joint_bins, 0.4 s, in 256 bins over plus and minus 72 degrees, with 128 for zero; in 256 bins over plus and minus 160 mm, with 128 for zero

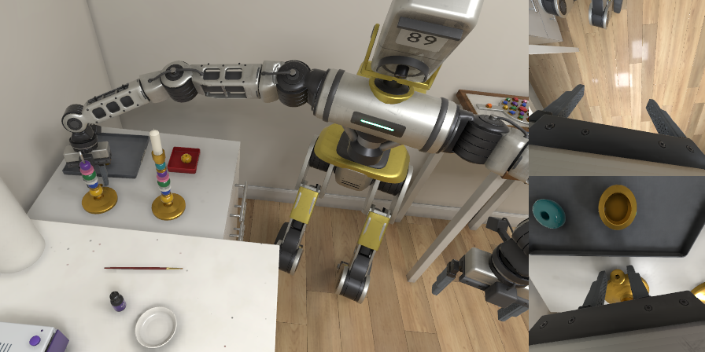R joints 58 77 -85 32 121 -71 -91, 323 -700 18, 16 13 -98, -61 79 1, 35. L joints 102 65 -89 119 100 -98 54, 373 265 218, 0 0 -100, 0 100 0, 110. Torso joints 260. Base. Camera 789 -37 819, -65 -21 -73, -38 92 8

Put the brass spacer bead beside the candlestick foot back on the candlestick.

128 128 128 128 128 128 128 31 128 128 128 128 128 128 128 255 128 128 128 128
